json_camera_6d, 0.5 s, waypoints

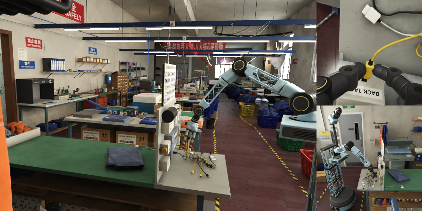R 237 294 1913, -35 91 22, -6 21 -98, 8, tips 0 -17 175, 30 93 177, 0 15 177, -30 103 174. Base. Camera 702, 3 -99 -15
{"arm": {"position": [0.237, 0.294, 1.913], "rotation": [0.936, 0.352, 0.021, -0.056, 0.209, -0.976], "gripper": 0.008, "thumb": [0.000, -0.017, 0.175], "index": [0.030, 0.093, 0.177], "middle": [0.000, 0.015, 0.177], "ring": [-0.030, 0.103, 0.174]}, "base": [0.000, 0.000, 0.000]}

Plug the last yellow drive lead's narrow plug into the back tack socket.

{"arm": {"position": [0.228, 0.307, 1.918], "rotation": [0.933, 0.358, 0.023, -0.057, 0.212, -0.976], "gripper": 0.000, "thumb": [0.000, -0.009, 0.172], "index": [0.030, 0.094, 0.177], "middle": [0.000, 0.002, 0.172], "ring": [-0.030, 0.108, 0.171]}, "base": [0.000, 0.000, 0.000]}
